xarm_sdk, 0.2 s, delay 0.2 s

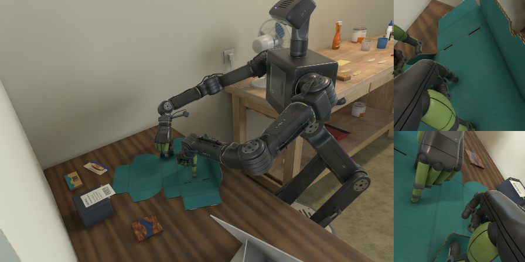R 584 -71 47, 2 12 -99, 23 97 12, 27, tips 16 18 106, 16 75 108, 6 44 74, -10 40 66, -21 39 60. L 492 28 17, 0 1 -100, -25 97 1, 50, tips 12 -4 126, 14 -95 126, 6 -44 73, -10 -40 65, -21 -40 59. Base. Camera 520 1039 778, -6 -87 -49, -99 12 -10
right.set_servo_cartesian([584.1, -71.2, 46.8, 173.1, -0.3, 166.5])
right.set_gripper_position(237)
right.move_thumb(16.3, 17.7, 106.4)
right.move_index(16.2, 75.4, 107.9)
right.move_middle(6.0, 43.5, 74.4)
right.move_ring(-9.7, 40.1, 66.4)
right.move_little(-21.2, 39.0, 59.8)
left.set_servo_cartesian([492.0, 28.3, 16.9, 179.4, 0.3, -165.5])
left.set_gripper_position(445)
left.move_thumb(11.9, -3.9, 125.7)
left.move_index(13.8, -94.8, 125.8)
left.move_middle(6.2, -43.7, 72.7)
left.move_ring(-9.7, -40.4, 64.7)
left.move_little(-20.9, -39.7, 58.7)
base.move(0.0, 0.0, 0.0)

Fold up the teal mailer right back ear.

right.set_servo_cartesian([584.5, -38.2, 10.3, 173.0, -0.4, 166.5])
right.set_gripper_position(235)
right.move_thumb(16.1, 18.4, 105.9)
right.move_index(16.2, 75.5, 108.0)
right.move_middle(6.0, 43.7, 75.0)
right.move_ring(-9.8, 40.0, 66.8)
right.move_little(-21.0, 39.0, 59.9)
left.set_servo_cartesian([486.4, 35.6, -5.8, 178.1, -0.5, -165.5])
left.set_gripper_position(521)
left.move_thumb(14.8, 3.6, 124.9)
left.move_index(14.6, -96.8, 125.6)
left.move_middle(6.3, -43.7, 72.1)
left.move_ring(-9.7, -40.4, 64.6)
left.move_little(-20.6, -39.7, 58.9)
